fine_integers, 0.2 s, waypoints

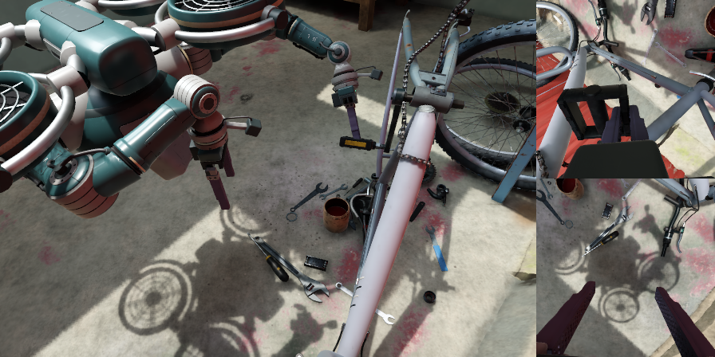R 292 38 566, 0 1 -100, 67 -74 -1, 80. L 369 411 476, 57 -39 -72, -33 69 -64, 10. Camera 729 -195 1095, -53 42 -73, 71 70 -12
29224,3752,56642,-29211,-11271,-90,8000,36900,41067,47628,-7195,24380,-7937,955

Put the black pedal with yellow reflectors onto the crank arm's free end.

29238,3769,56645,-29209,-11270,-91,8000,37176,41212,47627,-7229,24357,-7939,10
